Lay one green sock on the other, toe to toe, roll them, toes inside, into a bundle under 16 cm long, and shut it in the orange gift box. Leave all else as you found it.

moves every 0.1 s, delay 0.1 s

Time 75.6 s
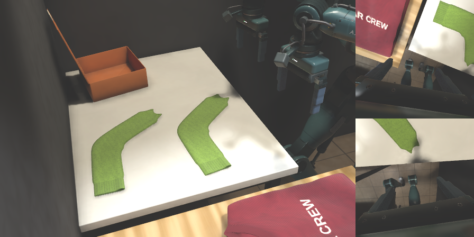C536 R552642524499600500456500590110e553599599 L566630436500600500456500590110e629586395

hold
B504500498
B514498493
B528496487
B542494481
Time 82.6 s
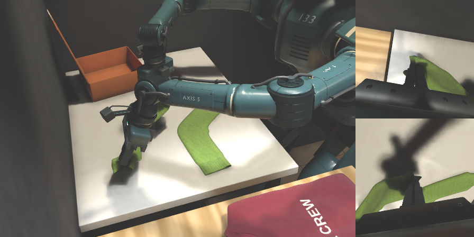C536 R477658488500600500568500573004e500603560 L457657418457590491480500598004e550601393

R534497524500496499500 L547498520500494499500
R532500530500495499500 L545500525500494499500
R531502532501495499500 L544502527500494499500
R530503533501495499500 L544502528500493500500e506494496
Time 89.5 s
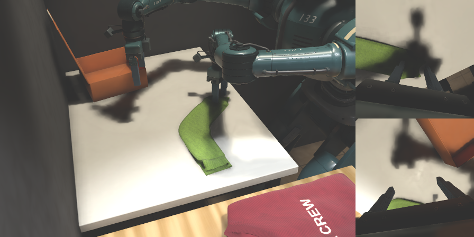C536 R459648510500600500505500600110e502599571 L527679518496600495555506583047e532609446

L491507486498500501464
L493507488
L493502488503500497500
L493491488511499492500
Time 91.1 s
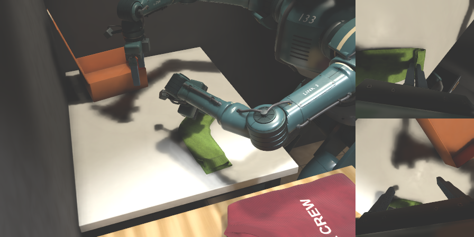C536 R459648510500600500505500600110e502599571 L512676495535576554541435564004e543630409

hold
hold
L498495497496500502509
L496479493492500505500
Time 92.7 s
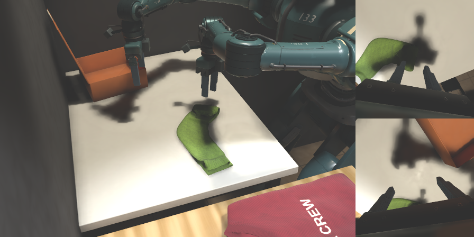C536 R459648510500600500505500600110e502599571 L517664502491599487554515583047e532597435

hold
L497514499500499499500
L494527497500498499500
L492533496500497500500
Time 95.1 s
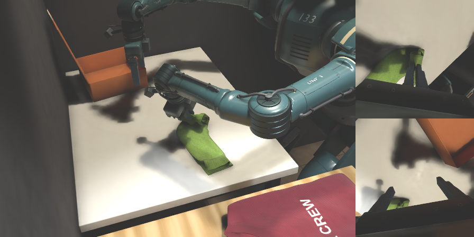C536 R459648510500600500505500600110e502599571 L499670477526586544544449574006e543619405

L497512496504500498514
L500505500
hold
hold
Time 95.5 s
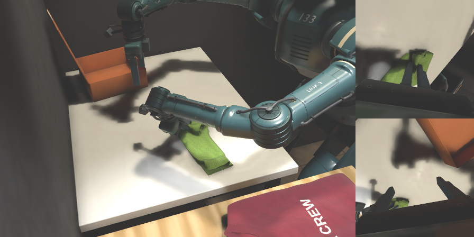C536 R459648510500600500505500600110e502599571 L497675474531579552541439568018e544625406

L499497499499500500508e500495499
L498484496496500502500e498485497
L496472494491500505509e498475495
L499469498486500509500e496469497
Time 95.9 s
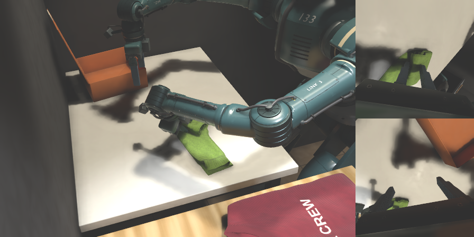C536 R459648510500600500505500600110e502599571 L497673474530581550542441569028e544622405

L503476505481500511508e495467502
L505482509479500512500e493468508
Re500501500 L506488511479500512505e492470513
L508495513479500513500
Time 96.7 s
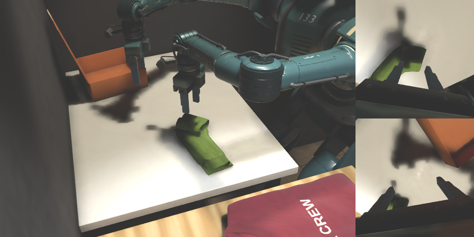C536 R459648510500600500505500600110e502599571 L502662481499600498552502586055e537599416

hold
L500501500
L500501500500500500500
hold
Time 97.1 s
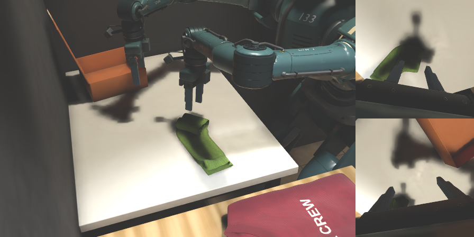C536 R459648510500600500505500600110e502599571 L503663484492599487551515585055e535597422

L500502500
L500513501500502500500
L500526503500504500500
L500532504500505500500e497516506
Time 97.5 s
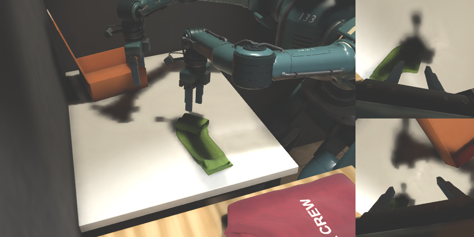C536 R459648510500600500505500600110e502599571 L503665484492599487552515584055e535598422

L499531503500504500500e498513505
L499524501500503500500
L500515500500501500482
L498507497
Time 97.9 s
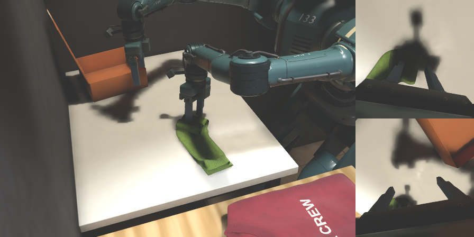C536 R459648510500600500505500600110e502599571 L503678485491599487557515581055e534604424

L496503494501500500464
L495503492
L495503493501500499464
L495503493
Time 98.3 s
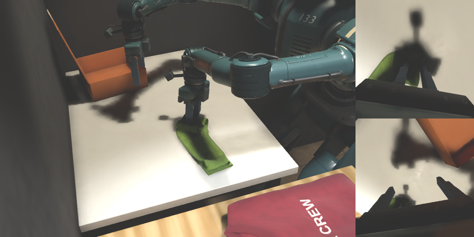C536 R459648510500600500505500600110e502599571 L501678483490599487557516581027e534604423

L496502492502499498500
L498494491507492496500
L501485489511485494500
L503479488514481494500
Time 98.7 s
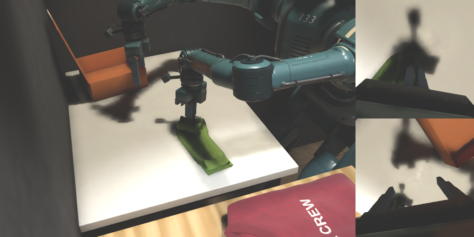C536 R459648510500600500505500600110e502599571 L500677480494599491554511584006e535605419

L504478487515481494500
L504481485515481494500
L505484481515481495500e521502463
L506488479516480497500e525504461
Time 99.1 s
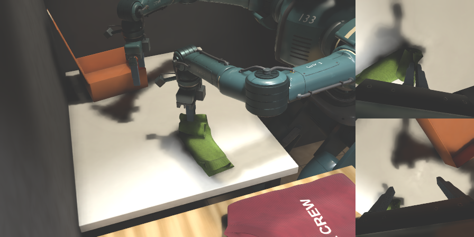C536 R459648510500600500505500600110e502599571 L501668474502599511529489595006e541605406

L506492478516480498500e528507462
L506498477516481499500
L506501477515481500500
L506506477515481501500
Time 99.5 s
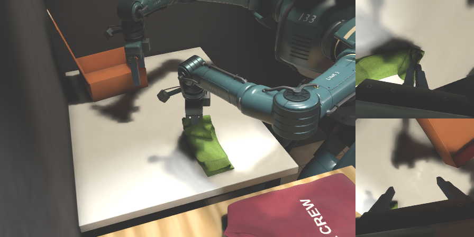C536 R459648510500600500505500600110e502599571 L503665465499594534501466594006e553608390

L505511479516481502500
L505518481516481503500
L504522484514482503500
L503519490509488502500
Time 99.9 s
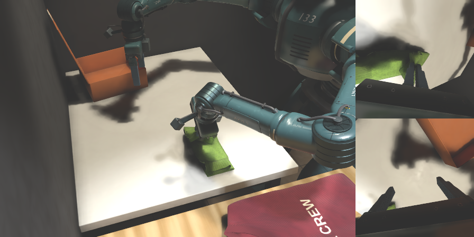C536 R459648510500600500505500600110e502599571 L506669456484584552478446581006e570615377

L501513496503496501514
hold
hold
hold
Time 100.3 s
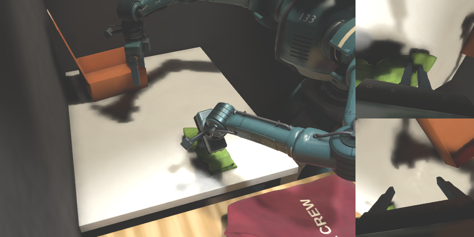C536 R459648510500600500505500600110e502599571 L507675454477579556471439574020e576619374

L500498499499500499508
L501484496495500498500
L502470495490500496510e491476501
L499468503484500494500e474469511
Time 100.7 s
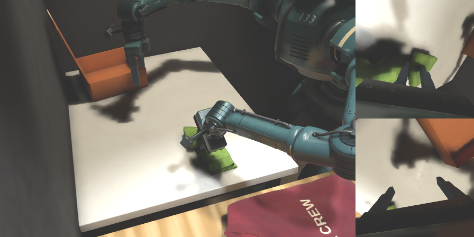C536 R459648510500600500505500600110e502599571 L507673453479581554470442575028e575618374

L495476513479500491509
L493484518476500490500
L493489519475500490508
L493496518475500491500
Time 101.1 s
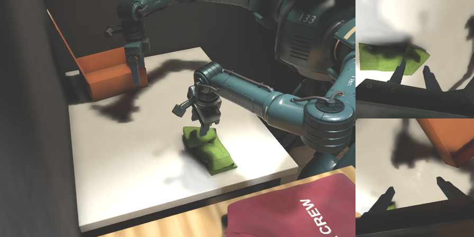C536 R459648510500600500505500600110e502599571 L505662457489595529465469588046e560605383

L493501517476500491509
L493506517476500490500
L494507516478500491500
L496504511486500495500
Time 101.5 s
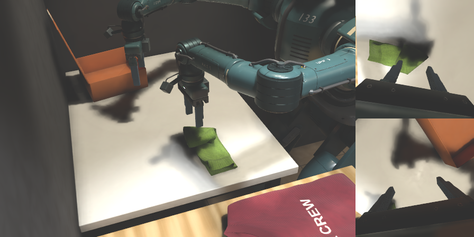C536 R459648510500600500505500600110e502599571 L502662464503600494463507593063e542598405

hold
hold
hold
L513512497500505500500e503499493
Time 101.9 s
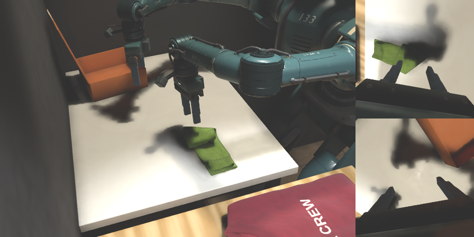C536 R459648510500600500505500600110e502599571 L501663467507598481463520591063e538597414

L524524494500509500500e505505487
L520532494500508500500
L509534498
L502527500
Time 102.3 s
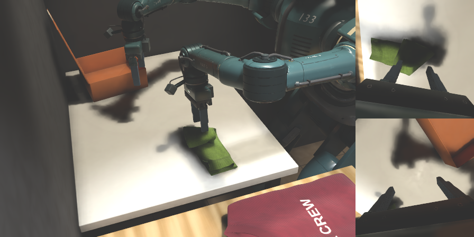C536 R459648510500600500505500600110e502599571 L508671465505598481471520594063e539600410

L501516500500500499479
L501507496
L503503491500500500460
L503502489
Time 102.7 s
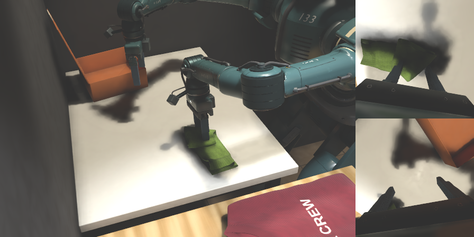C536 R459648510500600500505500600110e502599571 L509678465506598481472520594057e539604411

L504502489501500500490
L504502488501500500490
L504499488502500500490
L503489488510500503490
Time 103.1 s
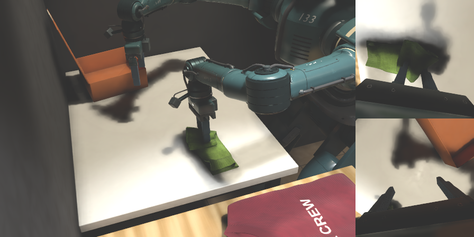C536 R459648510500600500505500600110e502599571 L510678460505598481473520594033e541603406

L503479488519500505490e530494457
L504474485523500507500
L505476483524500507490
L506483480524500507490
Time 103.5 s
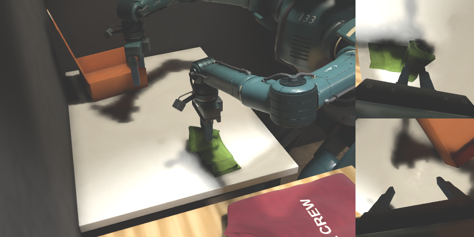C536 R459648510500600500505500600110e502599571 L512670455499600503472497596024e552602391

L507489477524500506491
L508497476524500506492
L507505476524500507493
L507515478524500507493
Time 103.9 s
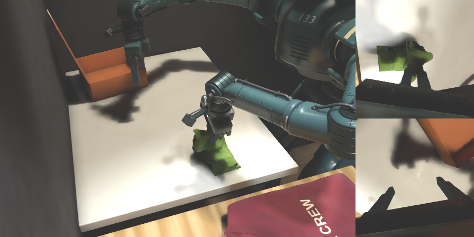C536 R459648510500600500505500600110e502599571 L514665447491594533474466590014e575608374

L505521481522500506493
L503519488514500504500
L501512496505500502510
L500505500500500501507
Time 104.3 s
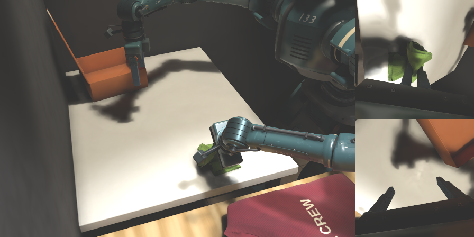C536 R459648510500600500505500600110e502599571 L517672438482577562478436573013e592616368

hold
L500501500
L500498499499500500507
L501483495496500498500e499488499
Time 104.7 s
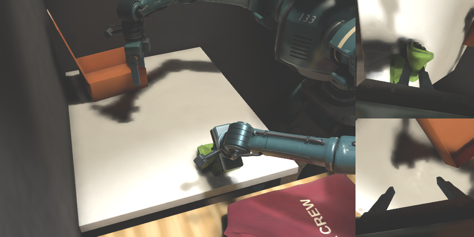C536 R459648510500600500505500600110e502599571 L517674437481576562479436573021e592617368

L503468491493500498500
L503474492494500498500
hold
hold
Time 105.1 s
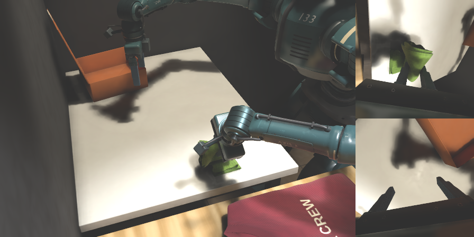C536 R459648510500600500505500600110e502599571 L518665435483581556477441578028e593611368

hold
hold
hold
R513502482500498500500 L503496488496500501510
R527505464500495500500 L507492475493499501521
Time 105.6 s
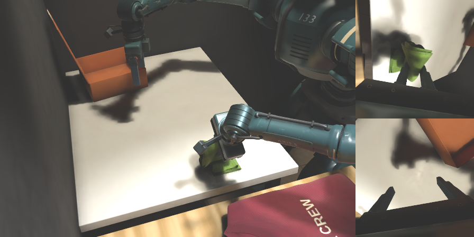C536 R459648509500600500505500600110e502599571 L518665434484582555477442578029e592611368

R534506455500494500500 L509490469492499501500
R533506456500494500500 L510491469492499501517
R533506456500494500500 L509490470491499501500
R533506456500494500500 L509490470491499501511
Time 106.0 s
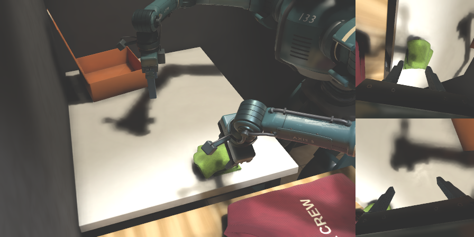C536 R473650491500600500496500600110e500600563 L521661421481587545477452584059e600609366

R533506456500495500500 L509490470491500501500
R533506456500495500500 L509491470492500500512
R533506456500494500500 L509491469492499500500
R532506456499494499500 L509490469491499501513
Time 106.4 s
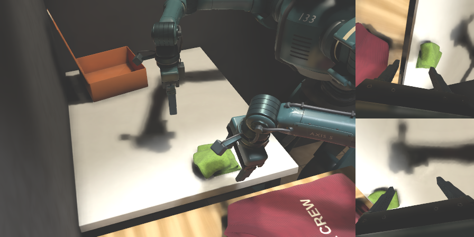C536 R487653472499600501488499599110e500601548 L525656409480592534476462590080e607607366

R533506456499494499500 L509490470491499501500
R533506457500494500500 L509490470491499501512
R532506457500494500500 L509490469491499501500
R532506456500495500500 L509490469492499501511
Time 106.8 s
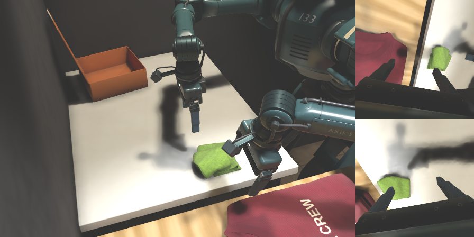C536 R501656453500600500479500598110e503602531 L529652396478595521476474593100e613606366

R533506456500495500500 L509491470492500501500
R531505459499495500500 L509491472492500500500
R519503474499496500500 L506494482494499500500
hold
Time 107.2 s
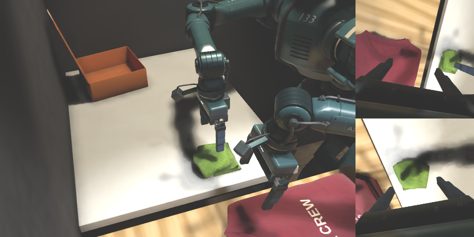C536 R515658436500600500472500596110e511603513 L533648383477597510475484596110e619606366

hold
R499500501 L499500501
R500503501
R499520505
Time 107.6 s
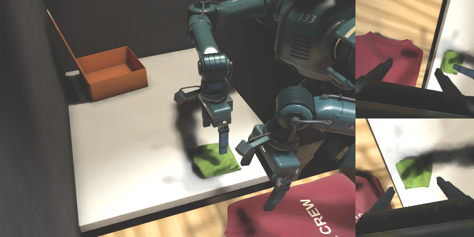C536 R515658435500600500471500596110e512603510 L533648383477597508475486596110e619605366

R499538509
R499546507
R500543503
R500532501
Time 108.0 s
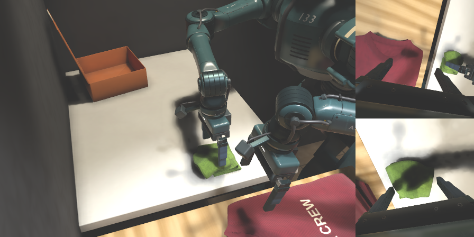C536 R515673438500600500471500596110e511610513 L533648383477597508475486596110e619605366

R500520500
R500510500
R499508502502500501495
hold
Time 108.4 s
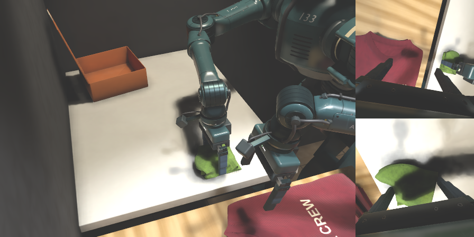C536 R515679437500600498471502596110e511614513 L533648383477597508475486596110e619605366

R499507503503500501495
hold
R499507504504501500495
hold
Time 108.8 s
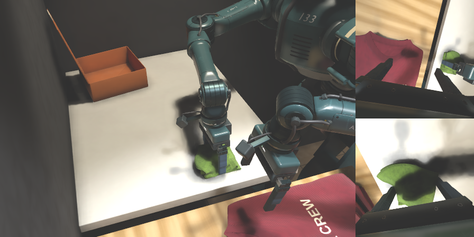C536 R515679437500600496471503596098e511614513 L533648383477597508475486596110e619605366

R499507504504500501495
hold
R499507504504500501495
hold
